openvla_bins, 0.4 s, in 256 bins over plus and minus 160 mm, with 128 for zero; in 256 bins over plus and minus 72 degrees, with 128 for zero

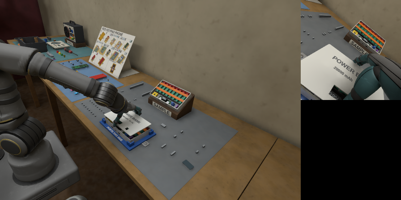R -99 82 741, -15 76 63, 74 -34 58, 81, tips 12 -19 98, 18 97 100, 4 96 101. Base. Camera 508, 6 -85 -52

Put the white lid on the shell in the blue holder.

128 130 130 128 128 128 255 128 128 128 128 128 128 128 128 128 128 128 128
